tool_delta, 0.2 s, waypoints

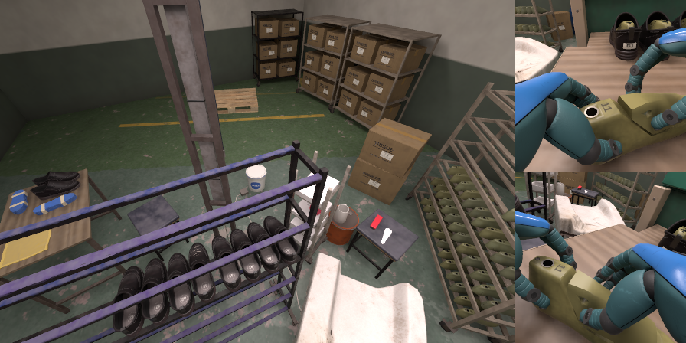R -232 1291 -645, -19 88 43, 88 -5 47, 36, tips 16 22 124, 24 71 125, 4 76 125. L -259 1306 -587, 25 79 -56, -91 0 -41, 44, tips 16 -18 124, 20 -77 125, 3 -79 125. Base. Camera 1352, -2 68 73, 100 2 0

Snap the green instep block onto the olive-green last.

R498500506500500500485t506540484i497472490m500487496 L499499501500500500485t501461487i500528492m500514497
